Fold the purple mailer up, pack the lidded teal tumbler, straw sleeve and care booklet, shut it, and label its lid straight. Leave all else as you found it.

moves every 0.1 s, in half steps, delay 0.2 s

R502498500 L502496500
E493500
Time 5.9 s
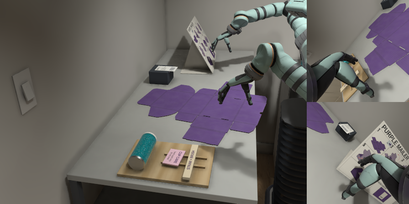C525 R586631701500600500405500532080t513490603i518589604m503590605e681578710 L562621506500600500595500468081t513510603i518411604m503410605e630612453

E473499
E445498
E414498
E386497
E364497
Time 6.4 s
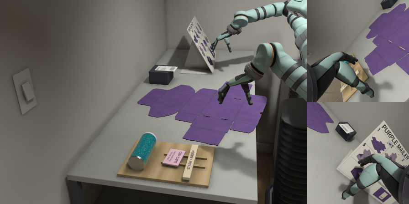C525 R586631701500600500405500532080t513490603i518589604m503590605e681578710 L562620506500600500595500468081t513510603i518411604m503410605e630612453

E349496
E342496
E345496
R503496500 E355496
R503496500 L503498500 E374496
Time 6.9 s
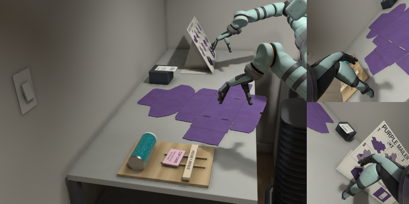C525 R586631701500600500405500532080t513490603i518589604m503590605e681578710 L562620507500600500595500468081t513510603i518411604m503410605e630612453

E400497
E431498
hold
hold
hold
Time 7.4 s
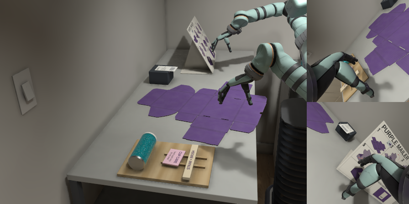C525 R586631701500600500405500532080t513490603i518589604m503590605e681578710 L562621506500600500595500468081t513510603i518411604m503410605e630612453

hold
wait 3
E505500
E522501
E551502
E584503
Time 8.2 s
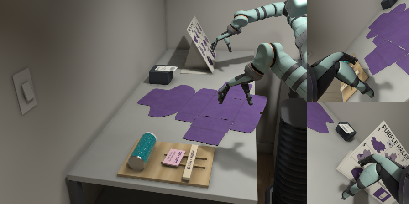C525 R586631701500600500405500532080t513490603i518589604m503590605e681578710 L562621506500600500595500468081t513510603i518411604m503410605e630612453

E614503
E635504
E645504
E644504
E631504
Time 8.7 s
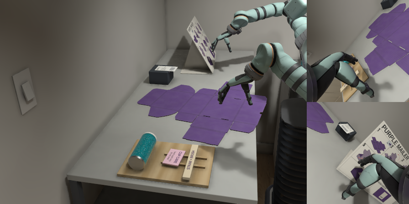C525 R586631701500600500405500532080t513490603i518589604m503590605e681578710 L562621506500600500595500468081t513510603i518411604m503410605e630612453

E607503
E575502
hold
hold
hold
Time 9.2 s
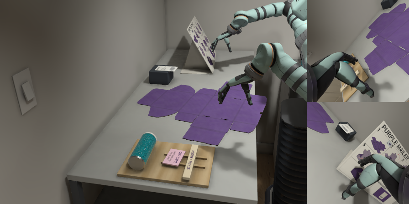C525 R586631701500600500405500532080t513490603i518589604m503590605e681578710 L562621506500600500595500468081t513510603i518411604m503410605e630612453

hold
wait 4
Li499500500m500511500
Li497500500m500533492
Li496500500m501548473
Li496500500m502540461
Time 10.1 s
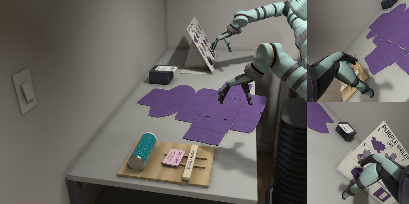C525 R586631701500600500405500532080t513490603i518589604m503590605e681578710 L562621506500600500595500468081t513510603i517411604m503417605e630612453

Lm502521466
hold
Lm500501493
hold
hold
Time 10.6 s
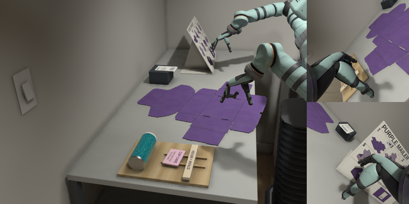C525 R586631701500600500405500532080t513490603i518589604m503590605e681578710 L562621506500600500595500468060t513510603i513412604m505463564e630612453

Ri499500500m500489500
Ri497500500m500467492
Ri496500500m501452473
Ri496500500m502460461
Rm502479466
hold
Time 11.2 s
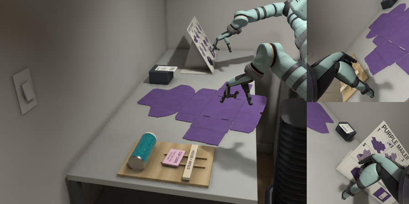C525 R586631701500600500405500532066t513490603i515589604m504548590e681578710 L562621506500600500595500468060t513511603i513412604m505463563e630612453

Rm500499493
hold
R502492499 L504492499
R504478499501500502500e501500504 L506478498501500502500e508474498
R506460498e504494507 L506460498e512450497
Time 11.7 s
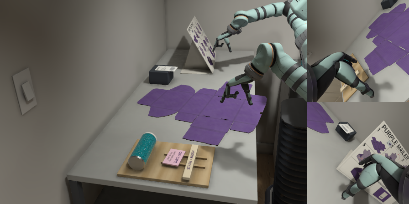C525 R586630701500600500405500532060t513489603i513588604m505537563e681578710 L562620506500600500595500468060t513511603i513412604m505463563e630612453

R508448500e502480506 L506448500e510438497
R506446500e497474503 L506446500e508434498
R500454500e494474502 L502454499e506436498
R498464501e492476502 L498462501e506442498
R496476501e494480502 L496472501e506446498
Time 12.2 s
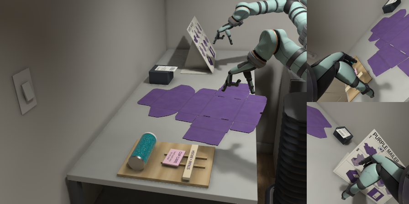C525 R587618701499600500405499532060t513489603i513588604m505537563e682575711 L563609506499600500595501468060t513511603i513412604m505463563e632599452

Re493496504 L498488501e504466501
R501500502 L500498500500500500500e500490500
R502500501500500500500
L502496501500500500500
hold
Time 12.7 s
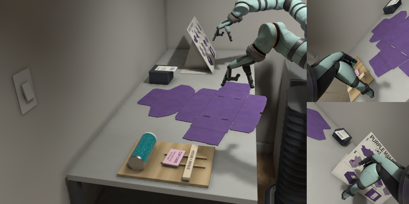C525 R586615701500600500405500532060t513489603i513588604m505537563e681571711 L562605506500600500595500468060t513511603i513412604m505463563e634588452

R504494499500500500500
B500507502
B499520507
B497535512
B497546516
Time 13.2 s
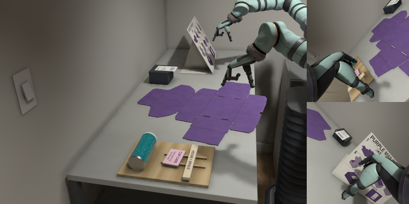C525 R585615700500600499405500532060t513489603i513588604m505537563e680571710 L562604505500600499595500469060t513511603i513412604m505463563e634589451

R497490482 B497553518
B496553518
B496547517
B498536513
B499522508
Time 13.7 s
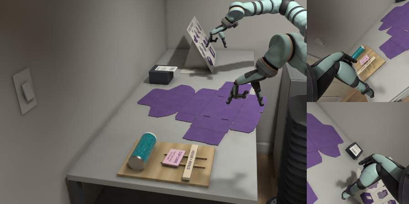C525 R571614664500600500403500525060t513489603i513588604m505537563e666571685 L560605469500600501597500475060t513511603i513412604m505463563e636589424

hold
hold
hold
hold
hold
